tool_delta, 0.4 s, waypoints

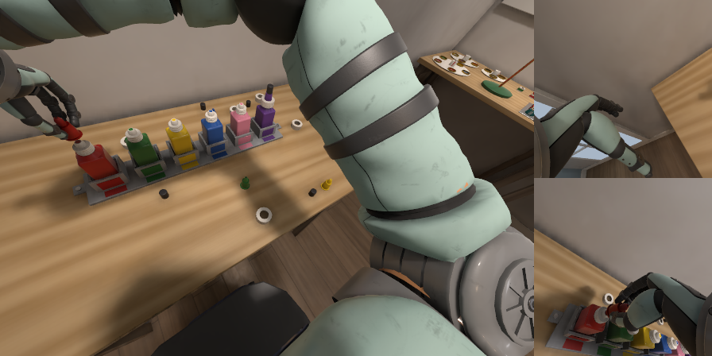R -283 251 226, 0 100 0, -22 0 98, 13, tips 13 27 104, 18 52 105, 3 52 105. L -486 123 -44, 0 100 0, 77 0 -64, 81, tips 13 10 103, 18 -89 104, 3 -90 105. Base. Camera 407, 14 82 55, 99 -17 0

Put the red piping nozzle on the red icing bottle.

R503499517500500500487t501503499i500498499m500498499 L500500500 B500500500
